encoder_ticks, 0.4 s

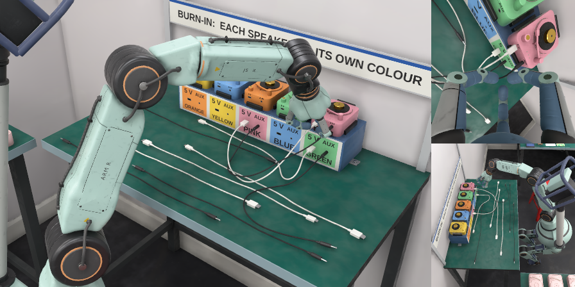R joints 32 7 81 27 56 20, 566 -225 149, 49 1 -87, 44 -87 24, 18, tips 0 -17 133, 14 8 132, -14 9 133. Torso joints 11. Base. Camera -481 -704 828, 67 50 -54, 60 -80 1
2411,2132,2971,2351,2684,2275,18,0,-17,133,14,8,132,-14,9,133,11,0,0,2048

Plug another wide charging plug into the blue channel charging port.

2361,2067,3076,2390,2702,2113,18,0,-18,133,15,9,132,-15,9,133,11,0,0,2048
